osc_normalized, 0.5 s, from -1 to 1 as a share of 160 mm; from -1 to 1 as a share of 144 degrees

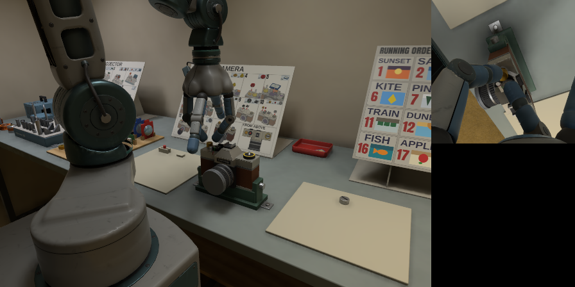R 392 61 144, 0 0 -100, 38 -93 0, 10, tips 0 -14 158, 124 0 138, 0 14 157, -124 0 138. Base. Camera -90 -313 350, 75 56 -35, 59 -81 -3

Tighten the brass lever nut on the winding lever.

[0.003, 0.000, -0.002, 0.000, 0.001, 0.445, 0.88, 0.000, 0.000, 0.000, 0.000, 0.000, 0.000, 0.000, 0.000, 0.000, 0.000, 0.000, 0.000, 0.000, 0.000, 0.000]
